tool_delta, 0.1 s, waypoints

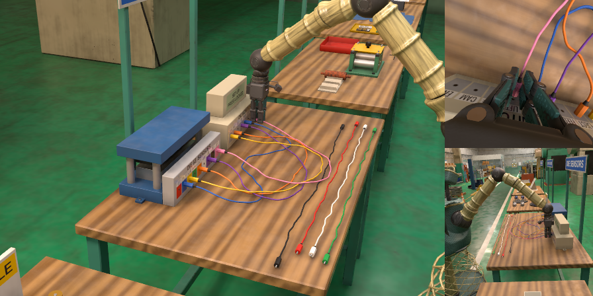R 158 807 2029, 0 100 0, -37 0 -93, 14. Base. Camera 1715, 1 42 91, 100 -2 0

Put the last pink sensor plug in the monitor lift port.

R484500500500500500486 B500500500
